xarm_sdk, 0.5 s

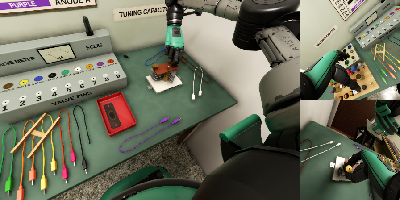R 507 -383 902, 0 0 -100, -93 35 0, 20, tips 15 29 124, 23 65 125, 6 64 125, -10 40 64, -21 39 57. L 320 378 1071, 0 0 -100, -100 0 0, 96, tips 15 12 123, 21 -106 124, 4 -106 125, -13 -107 122, -28 -104 102. Base. Head -28 47. Camera 134 -37 1261, 49 -32 -81, -46 -89 7
right.set_servo_cartesian([507.0, -382.8, 902.4, -179.8, -0.1, -110.8])
right.set_gripper_position(181)
right.move_thumb(15.2, 29.0, 124.2)
right.move_index(22.9, 64.6, 125.3)
right.move_middle(6.5, 64.3, 125.0)
right.move_ring(-9.6, 40.2, 63.7)
right.move_little(-21.2, 39.3, 57.4)
left.set_servo_cartesian([320.2, 377.8, 1071.0, 179.9, 0.0, -89.9])
left.set_gripper_position(850)
left.move_thumb(15.1, 12.0, 123.1)
left.move_index(21.1, -105.7, 124.2)
left.move_middle(4.0, -106.2, 125.3)
left.move_ring(-12.5, -106.9, 121.5)
left.move_little(-28.1, -104.4, 102.2)
base.move(0.0, 0.0, 0.0)
head.move(-27.6, 47.0)

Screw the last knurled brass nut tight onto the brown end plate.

right.set_servo_cartesian([505.8, -383.0, 901.9, -179.5, 0.0, -148.3])
right.set_gripper_position(38)
right.move_thumb(16.2, 37.6, 122.3)
right.move_index(22.9, 61.5, 124.2)
right.move_middle(6.1, 58.7, 123.2)
right.move_ring(-9.6, 40.2, 58.6)
right.move_little(-20.9, 40.1, 53.2)
left.set_servo_cartesian([319.9, 378.0, 1071.0, 180.0, 0.0, -89.9])
base.move(-0.1, 0.0, 0.0)
